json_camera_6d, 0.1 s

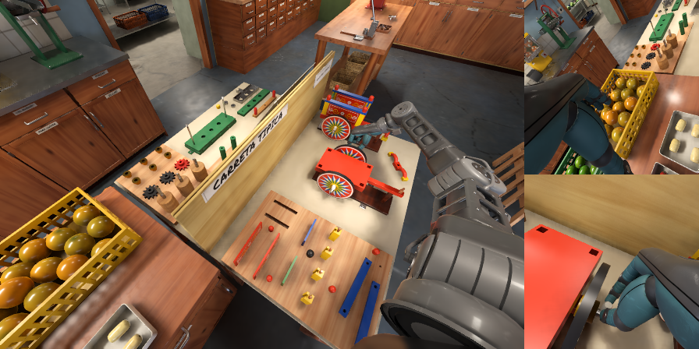R 401 -111 864, -13 74 66, -84 -44 32, 2, tips 16 35 124, 16 58 126, 7 45 63, -11 44 56. L -463 309 101, 0 58 82, 33 77 -55, 96, tips 15 12 123, 21 -106 124, 4 -106 125, -13 -107 122. Base. Head -48 55. Camera 1603, 0 -58 -81
{"right": {"position": [0.401, -0.111, 0.864], "rotation": [-0.528, 0.511, -0.678, -0.839, -0.438, 0.323], "gripper": 0.002, "thumb": [0.016, 0.035, 0.124], "index": [0.016, 0.058, 0.126], "middle": [0.007, 0.045, 0.063], "ring": [-0.011, 0.044, 0.056]}, "left": {"position": [-0.463, 0.309, 0.101], "rotation": [0.944, -0.271, 0.188, 0.329, 0.770, -0.546], "gripper": 0.096, "thumb": [0.015, 0.012, 0.123], "index": [0.021, -0.106, 0.124], "middle": [0.004, -0.106, 0.125], "ring": [-0.013, -0.107, 0.122]}, "base": [0.000, 0.000, 0.000], "head": [-0.830, 0.952]}

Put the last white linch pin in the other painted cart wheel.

{"right": {"position": [0.401, -0.107, 0.869], "rotation": [-0.528, 0.512, -0.678, -0.839, -0.438, 0.323], "gripper": 0.000, "thumb": [0.018, 0.053, 0.118], "index": [0.019, 0.041, 0.119], "middle": [0.007, 0.045, 0.063], "ring": [-0.011, 0.044, 0.055]}, "left": {"position": [-0.463, 0.309, 0.101], "rotation": [0.944, -0.271, 0.188, 0.329, 0.770, -0.546], "gripper": 0.096, "thumb": [0.015, 0.012, 0.123], "index": [0.021, -0.106, 0.124], "middle": [0.004, -0.106, 0.125], "ring": [-0.013, -0.107, 0.122]}, "base": [0.000, 0.000, 0.000], "head": [-0.830, 0.953]}
